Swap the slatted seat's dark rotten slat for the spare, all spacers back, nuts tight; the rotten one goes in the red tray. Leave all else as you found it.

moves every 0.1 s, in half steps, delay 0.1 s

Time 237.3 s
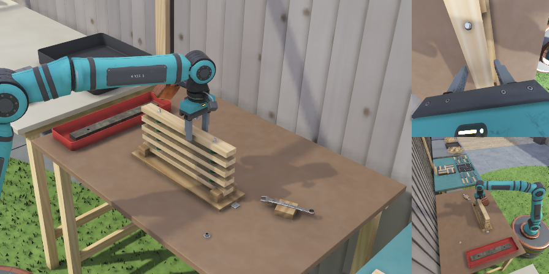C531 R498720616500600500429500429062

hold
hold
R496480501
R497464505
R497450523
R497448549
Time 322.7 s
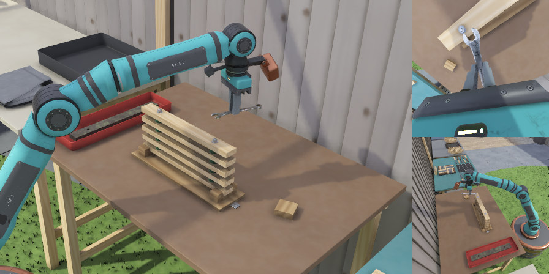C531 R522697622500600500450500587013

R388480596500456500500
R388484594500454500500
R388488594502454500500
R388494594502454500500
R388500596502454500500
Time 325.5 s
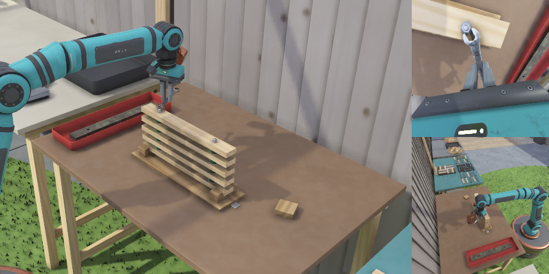C531 R471715666500600500406500533013

R495498480
R496498486
R497496490
hold
hold
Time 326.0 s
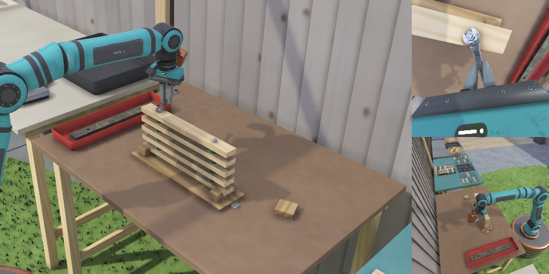C531 R471715664500600500406500534013

hold
R501498496500508500500
R505496495500518500500
R513496492500530500500
R517496490498540500500
R518498487498544498500
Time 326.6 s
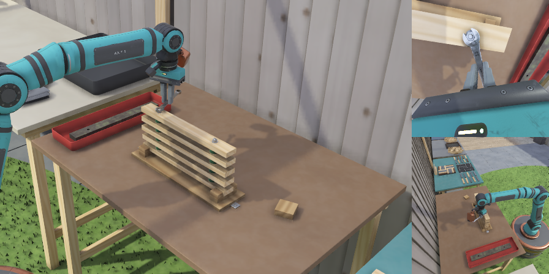C531 R473715663499600501410499543013

R520498485498546498500
R520498483498548498500
R520498481500548498500
R517498479500548498500
R517498479500548498500
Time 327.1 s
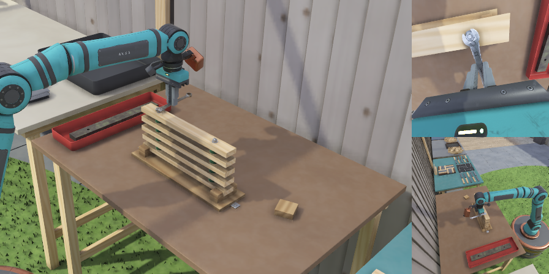C531 R477715660499600500429499570013

R515498478498548498500
R515498476498548500500
R513498474498548498500
R510496472498548498500
R510496472498550498500
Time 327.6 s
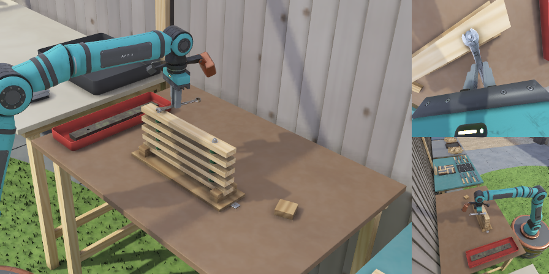C531 R480715656500600501456499590013

R508498471498550500500
R506498469498550500500
R504498469498548500500
R502498469498548498500
R500498470496548501500
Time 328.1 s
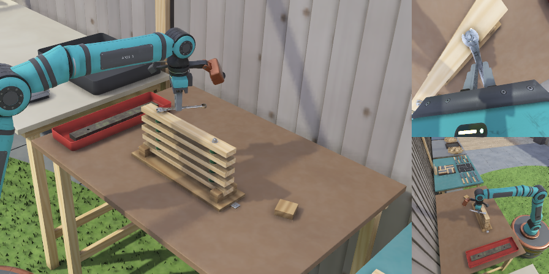C531 R482715652500600501485499599013

R498498468496550501500
R496498468496550501500
R493498467496550501500
R492498469498548500500
R492498475498538500500
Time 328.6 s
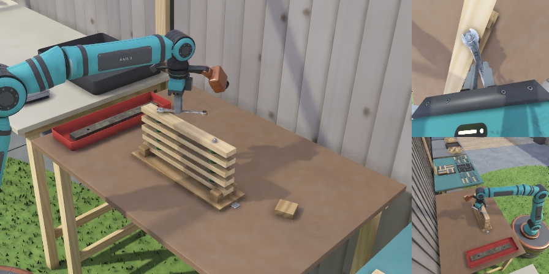C531 R482715647501600501519499598013

R493498481498526500500
R494498487496514503500
hold
hold
hold
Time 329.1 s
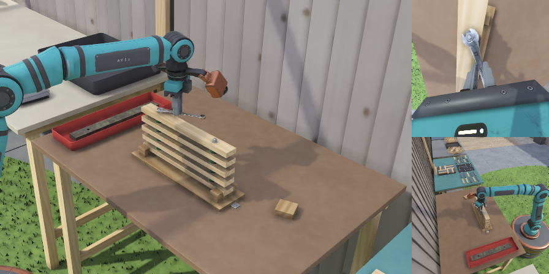C531 R482715644501600501535499594013

R496498499498494500500
R501498504498484500500
R509496505498484500500
R521494503
R522482501
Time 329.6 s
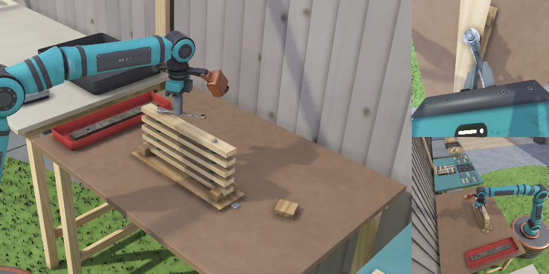C531 R483715644500600500529500596013

R520470497
R522454487500496500500
R535446473500494500500
R560448451500488500500
R582456434500482500500
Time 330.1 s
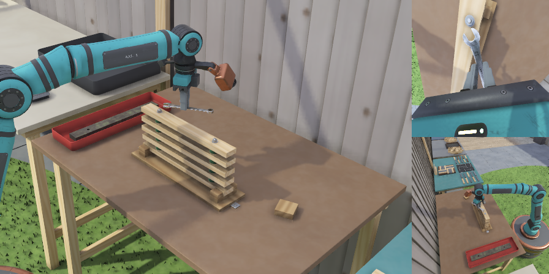C531 R489708642500600500526500597013

R598470420500476500500
R605482415500474500500
R607490412500474498500
R607496412500474498500
R607504412500476498500
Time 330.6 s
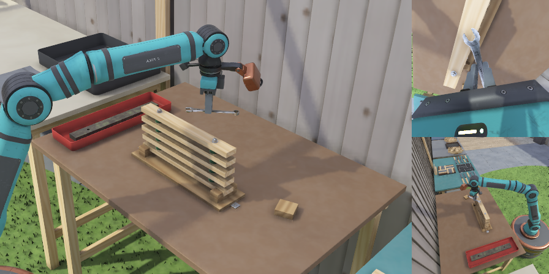C531 R509703625500600500510500600013

R605512413500476500500
R596524420500478500500
R581534432500480500500
R556536452500486498500
R532534471
